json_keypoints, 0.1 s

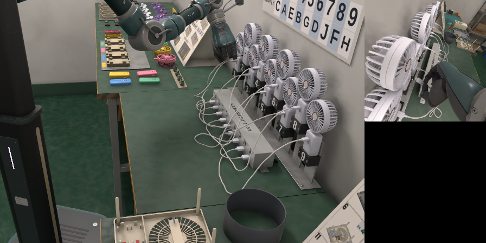R 389 -616 985, 20 -32 -93, -93 -35 -8, 0, tips 17 38 107, 19 52 109, 7 46 62, -10 44 55, -22 42 51. Base. Camera -937 -696 1470, 85 17 -51, 22 -97 4
{"arm": {"points": [365.7, -577.4, 1096.0, 398.7, -612.1, 985.5, 380.1, -619.1, 983.9], "thumb": [17.1, 38.4, 106.7], "index": [19.0, 51.8, 108.8], "middle": [6.8, 45.5, 62.2], "ring": [-9.9, 43.6, 55.4], "little": [-22.4, 42.3, 50.8]}, "base": [0.0, 0.0, 0.000]}

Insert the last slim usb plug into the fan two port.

{"arm": {"points": [367.3, -579.7, 1093.8, 402.4, -613.4, 983.7, 383.8, -620.6, 981.8], "thumb": [18.1, 47.4, 101.7], "index": [21.0, 41.8, 102.8], "middle": [6.8, 45.5, 62.1], "ring": [-10.0, 43.7, 55.2], "little": [-22.1, 42.2, 51.0]}}
